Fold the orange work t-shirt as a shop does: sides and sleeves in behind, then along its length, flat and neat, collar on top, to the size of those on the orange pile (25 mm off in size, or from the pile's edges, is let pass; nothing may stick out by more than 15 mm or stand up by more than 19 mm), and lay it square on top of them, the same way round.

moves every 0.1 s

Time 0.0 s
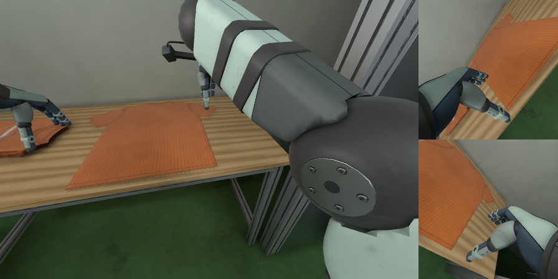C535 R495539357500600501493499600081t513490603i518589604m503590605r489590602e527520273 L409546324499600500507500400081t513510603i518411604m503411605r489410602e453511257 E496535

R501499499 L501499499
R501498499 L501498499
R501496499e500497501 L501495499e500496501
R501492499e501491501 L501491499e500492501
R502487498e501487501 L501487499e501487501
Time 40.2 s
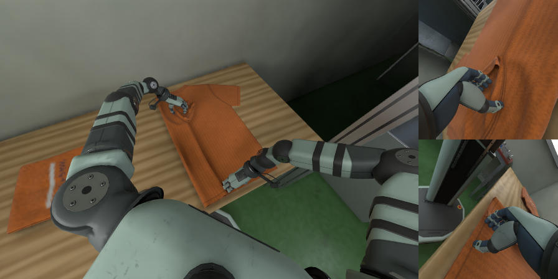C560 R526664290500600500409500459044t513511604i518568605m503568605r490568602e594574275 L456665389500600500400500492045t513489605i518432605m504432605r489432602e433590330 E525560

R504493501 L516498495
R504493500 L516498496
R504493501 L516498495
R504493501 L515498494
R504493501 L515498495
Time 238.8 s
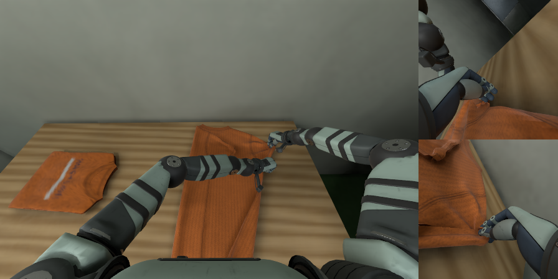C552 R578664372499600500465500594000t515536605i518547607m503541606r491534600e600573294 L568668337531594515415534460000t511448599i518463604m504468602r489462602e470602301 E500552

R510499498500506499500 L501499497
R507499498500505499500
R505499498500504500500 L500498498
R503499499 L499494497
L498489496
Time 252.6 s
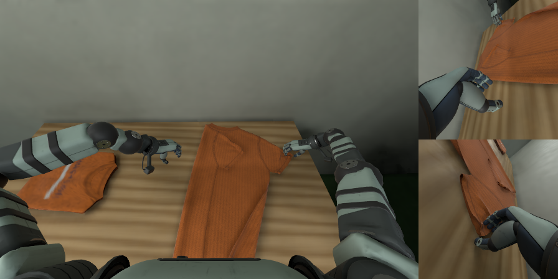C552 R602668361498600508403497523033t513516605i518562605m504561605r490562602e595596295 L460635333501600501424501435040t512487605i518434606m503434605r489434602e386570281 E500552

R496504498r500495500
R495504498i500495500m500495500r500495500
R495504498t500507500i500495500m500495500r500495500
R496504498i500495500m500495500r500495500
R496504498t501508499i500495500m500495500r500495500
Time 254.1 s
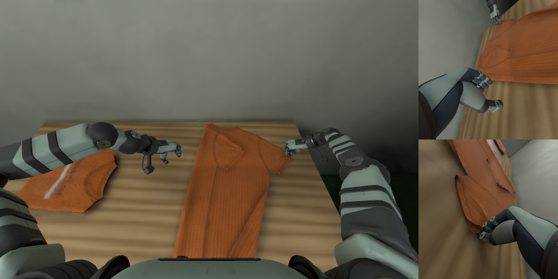C552 R598668362498600508403496523000t512528606i518542605m504540606r489539602e596592295 L460635333501600501424501435040t512487605i518434606m503434605r489434602e386570281 E500552

Rt502520493i499491496m500494497
Rt504535483i497482491m501489494
Rt507543473i497476486m502486491
hold
Rm502488492
R499503497i497476486
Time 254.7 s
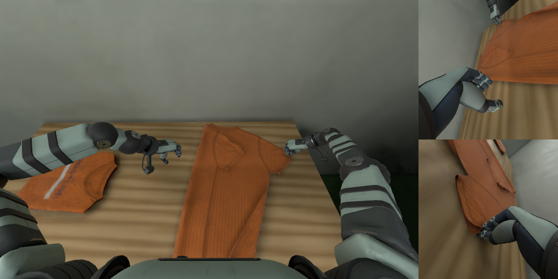C552 R598668362498600508403496523000t512531605i518541605m503538605r489539602e596592295 L460634333501600501424501435040t512487605i518434606m503434605r489434602e386570281 E500552

R499501497
R498498498
R497493498 L500499499
R495488499
R495484499
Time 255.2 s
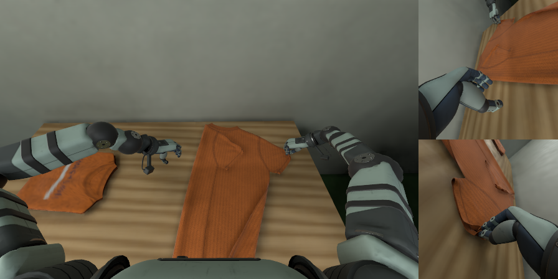C552 R597665361498600508403496523000t513533605i518542606m504536604r489539602e598587294 L460634333500600500424501435040t512487605i518434606m503434605r489434602e386569280 E500552

R494482499
R491480500
R489478501
R487474501
R486474501
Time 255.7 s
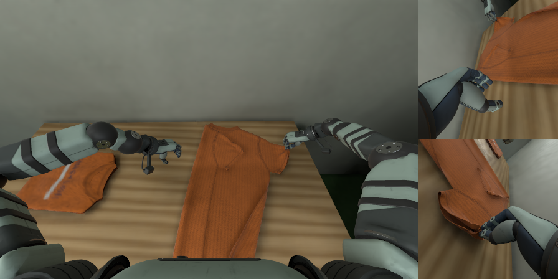C552 R592653362498600508403497523000t513533604i518542606m504536604r489539602e601575293 L460634333500600500424501435040t512487605i518434606m503434605r489434602e386569280 E500552

R490482500
hold
Rt506538475
hold
Rt506532478m501492495
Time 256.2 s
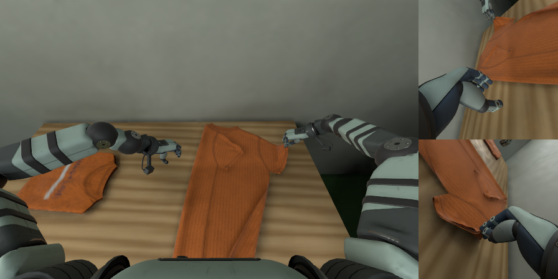C552 R590651362498600507403497523000t513540602i518543606m504534603r489539602e601571293 L460634333500600500424501435040t512487605i518434606m503434605r489434602e386569280 E500552

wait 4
R500499499
hold
hold
hold
R497493500
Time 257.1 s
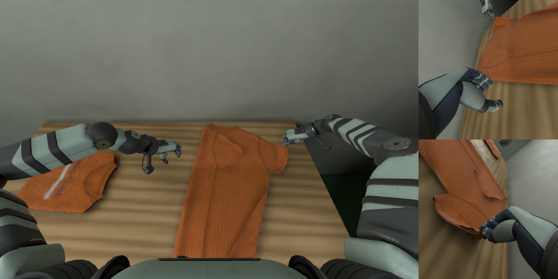C552 R590650362498600507403497523000t513539602i518543606m504534603r489539602e601571293 L460634333500600500424501435040t512487605i518434606m503434605r489434602e386569280 E500552

R494486501
R490480501
R488476502
R485475503
R483476504
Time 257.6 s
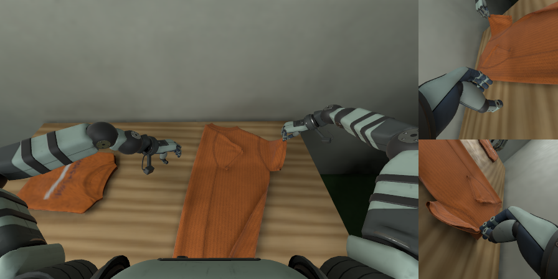C552 R585640364498600508403497523000t513539602i518543606m504533603r489539602e600563293 L460634333500600500424501435040t512487605i518434606m503434605r489434602e386570280 E500552

R482478504
R481480504
R479483503500500499500e495491502
R477484503501500498500
R475485504502500497500
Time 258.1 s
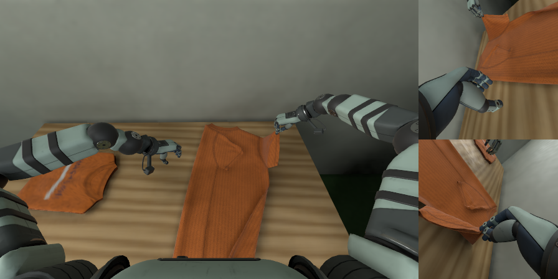C552 R573630367501600508403499523000t511542601i519543606m504530600r489539602e598556293 L460635333500600500424501435040t512487605i518434606m503434605r489434602e386570280 E500552

R473486505502500496500m500497498
R471488504501500496500t507528480
R470490504501500496500
R470492504502499496500t507525482
R471495504502500496500
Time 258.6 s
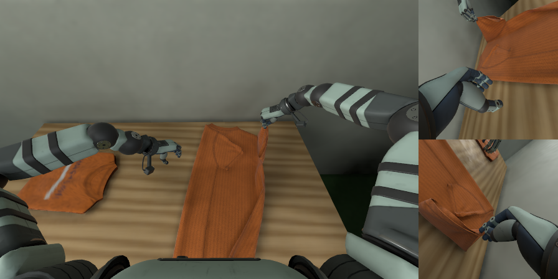C552 R558625370508599511403506523000t511546600i518539604m504531601r489539602e591549296 L460635333500600500424501435040t512487605i518434606m503434605r489434602e386570280 E500552

R471498504502500496500
R471501505502500496500
R470504505502499496500
R471507504502499496500
R472509504501500496500
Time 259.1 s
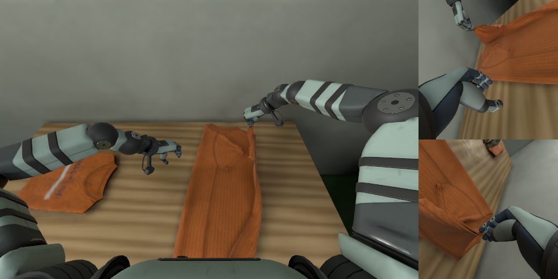C552 R542627373516598514403512523000t511546600i518539604m504531601r489539602e580547300 L460635333500600500424501435040t512487605i518434606m503434605r489434602e386570280 E500552

R472510503501500496500t507524482
R474510503502500496500
R477511503502500496500
R478513503501500496500
R479515503501499496500
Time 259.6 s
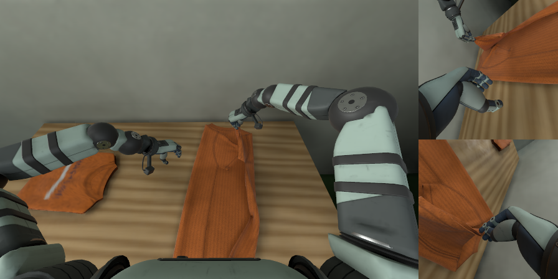C552 R529634375523596516405520523000t511546600i518539604m504531601r489539602e568550306 L460635333501600500424501435040t512487605i518434606m503434605r489434602e386570280 E500552

R480517503501499496500e478516510
R481519502501500495500e478518509
R482521502501500495500
R484522502501499496500
R485523501501499497500
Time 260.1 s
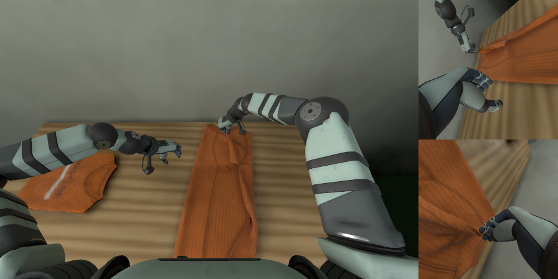C552 R519646377531593518406527522000t511546600i518539604m504531601r489539602e557558310 L460635332501600500424501435040t512487605i518434606m503434605r489434602e386570280 E500552

R487522501501500497500
R491518501501500497500
R494514500500500498500
R498507499500500499500
R500502498
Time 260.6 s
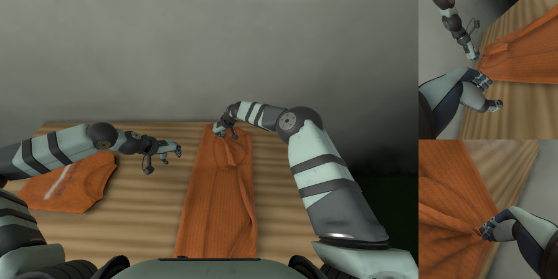C552 R515653378535592518407531522000t511546600i518539604m504531601r489539602e549566311 L461635332501600500424501435040t512487605i518434606m503434605r489434602e386570280 E500552

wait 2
R501499499
hold
R501500499
R498504499
R495508498
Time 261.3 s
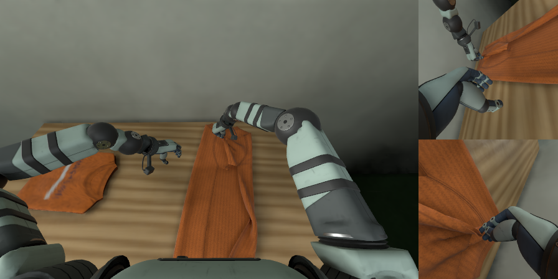C552 R514655378535592518407531522000t511546600i518539604m504531601r489539602e548566311 L460635333501600500424501435040t512487605i518434606m503434605r489434602e386570280 E500552

R494510498
R494510499
R494511499
R494511498
R494510498
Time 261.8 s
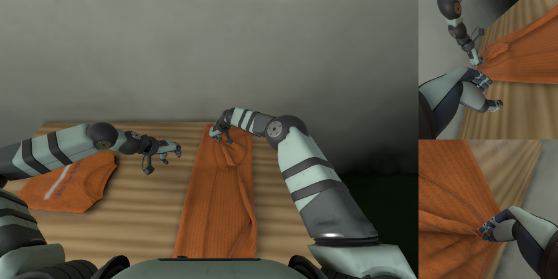C552 R511660378535592518407531522000t511546600i518539604m504531601r489539602e545572311 L460635332501600500424501435040t512487605i518434606m503434605r489434602e386570280 E500552

R494509499
R497505499
hold
hold
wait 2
R502499499
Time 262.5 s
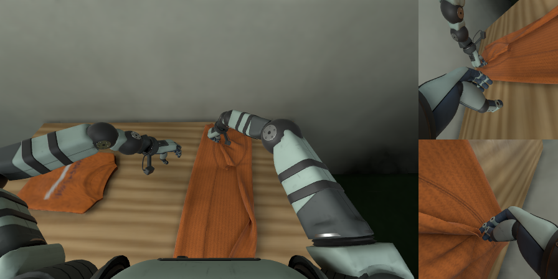C552 R509663378535592518407531522000t511546600i518539604m504531601r489539602e543575311 L461635332501600500424501435040t512487605i518434606m503434605r489434602e386570280 E500552

R503499499
hold
hold
hold
R499499499t506520486i497483490m500499499r500502500
R498499499t503500498i499499498m499509502r499512501
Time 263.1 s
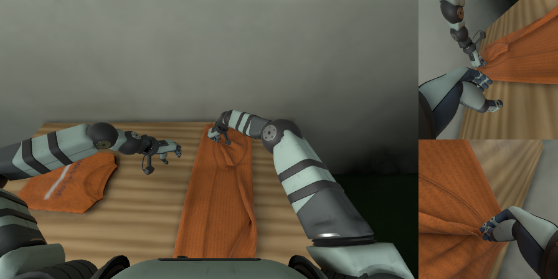C552 R509663378535592518407530522000t511546600i518539604m504531600r489540602e543575311 L460635332501600500424501435040t512487605i518434606m503434605r489434602e386570280 E500552

R497500499t502476504i500518501m499528505r499519501
R498500499t502469505i501527502m499530506r499523500
R498499499t502461506i500525502m498528507r501516499
R498499499t502453507i500529502m499525509r501509499
R497499498t501457504i498522499
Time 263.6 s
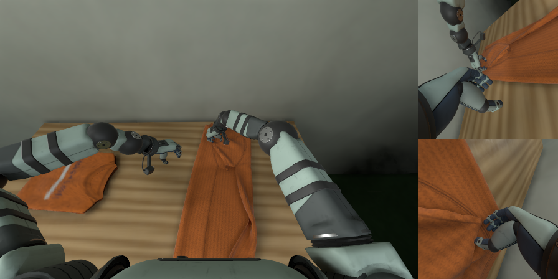C552 R507663379535592518407531522041t514510604i518567605m503559604r489565602e541576311 L461635332501600500424501435040t512487605i518434606m503434605r489434602e386570280 E500552

R497499498t500492500i499505500m501509501
R497499499t500507501i500496501
R498499500t500511501
R498499500t499507500i500496500
R498499499
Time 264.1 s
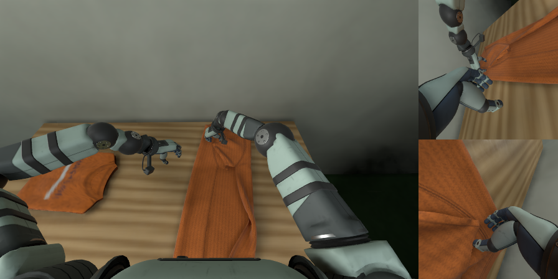C552 R505663379535592518407531522041t513513605i518566605m504565605r489566602e539578310 L461635332501600500424501435040t512487605i518434606m503434605r489434602e386570280 E500552

R498499498
R498499498
R499499499
hold
R501499498
R501499498
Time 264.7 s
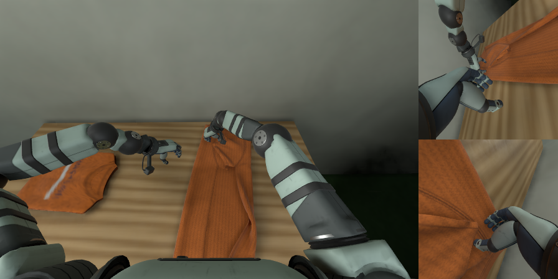C552 R504663379535592518407531522040t513513605i517565605m504565605r489566602e538578310 L461635332501600500424501435040t512487605i518434606m503434605r489434602e386570280 E500552

R501498498
R499494498
R498488498
R497483497
R498481496500501500500
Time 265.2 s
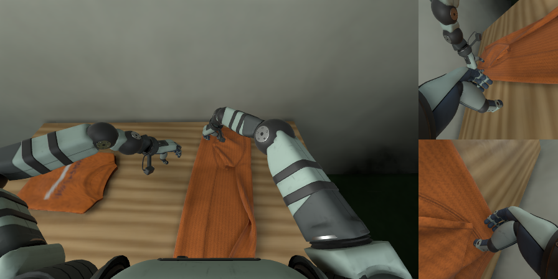C552 R503659379535592518407530522040t513513605i517565605m504565605r489566602e538575310 L461635332501600500424501435040t512487605i518434606m503434605r489434602e386570280 E500552

R499482494500503501500
R501484492500506503500
R503486491500510505500
R506487490500513506500
R509487488500514506500e524488501
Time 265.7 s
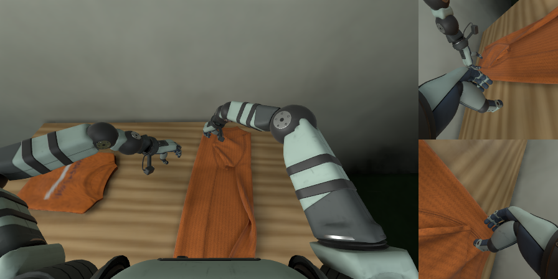C552 R503650374530594513410524538040t513513605i517565605m504565605r489566602e545564310 L461635332501600500424501435040t512487605i518434606m503434605r489434602e386570280 E500552

R511487486500514506500e528487499
R514488483500513506500
R516489481500513506500
R519489480500514507500
R522490478500514506500
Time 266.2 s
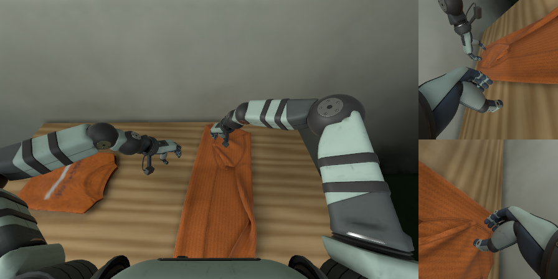C552 R511645365521598506421513560040t513513605i517565605m504565605r489566602e562556309 L460635333501600500424501435040t512487605i518434606m503434605r489434602e386570280 E500552

R524491476499513506500
R526491474499513506500
R529492472500514506500
R532493470500514506500
R535495469500513506500
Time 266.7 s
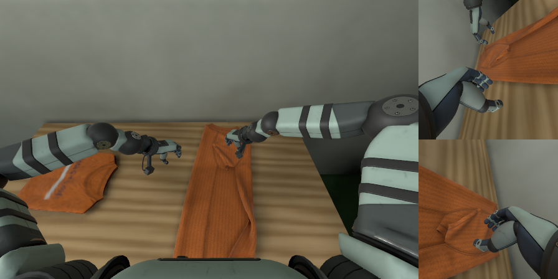C552 R525641352512599502436506576040t513513605i517565605m504565605r489566602e582550301 L460635333501600500424501435040t512487605i518434606m503434605r489434602e386570280 E500552

R536496468500513506500e545502474
R536496467499512506500
R535497469499511505500
R530499473500510504500
R523499479500507503500
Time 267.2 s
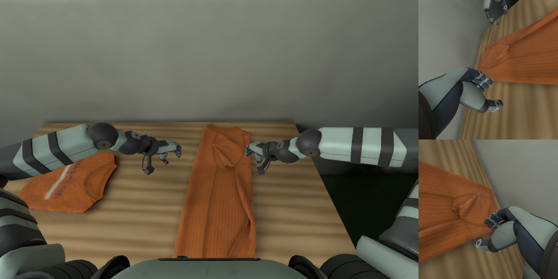C552 R544640335501600501455500589040t513513605i517565605m504565605r489566602e604552285 L460635333501600500424501435040t512487605i518434606m503434605r489434602e386570280 E500552

R513499488
R504500495499501500500
R500500499500501500500
R499499500
hold
hold
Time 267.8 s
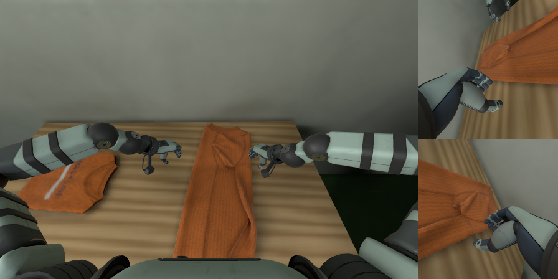C552 R546640333500600500457500590040t513513605i517565605m504565605r489566602e608553281 L460635333501600500424501435040t512487605i518434606m503434605r489434602e386570280 E500552

hold
hold
hold
R499500499
hold
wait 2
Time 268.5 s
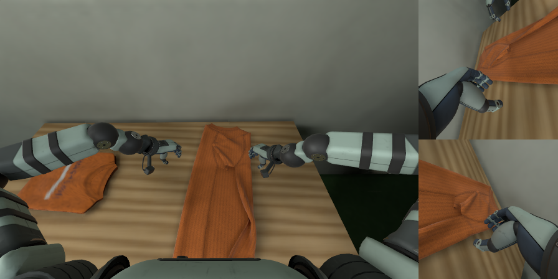C552 R546640333500600500457500590040t513513605i517565605m504565605r489566602e608553281 L460635333500600500424501435040t512487605i518434606m503434605r489434602e386570280 E500552

R497500500500501500500 L501501499500498500500
R492501502 L502503500500495500500
R488502503500502500500 L502505500500492500500
R485503504500504500500 L503506501500489500500
R484503505500504500500 L504507501500488500500
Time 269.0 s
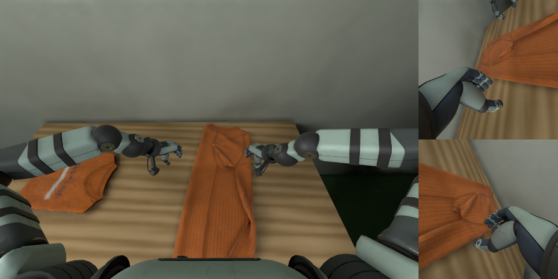C552 R541641335500600500460500592040t513513605i517565605m504565605r489566602e603552287 L461637333500600500432501426040t512487605i518434606m503434605r489434602e387570282 E500552

R482503505500504500500 L504507500500488500500
R482503505500504500500 L504507500500487500500
R482503505500504500500 L504507501500487500500
R482503504501504500500 L504507501500487500500
R482504504501504500500 L504507501500487500500e511504513
